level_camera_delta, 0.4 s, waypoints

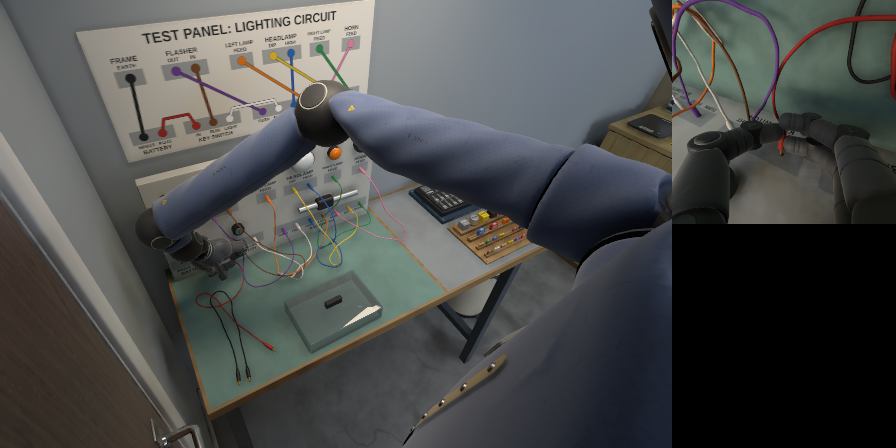R -290 855 766, 16 81 57, -83 42 -36, 0, tips 0 -12 160, 15 3 161, -15 11 160. Base. Camera 912, 2 68 74, 100 -3 0

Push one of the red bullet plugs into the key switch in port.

R496502508500500500500t500526479i500479484m500478486 B500500500
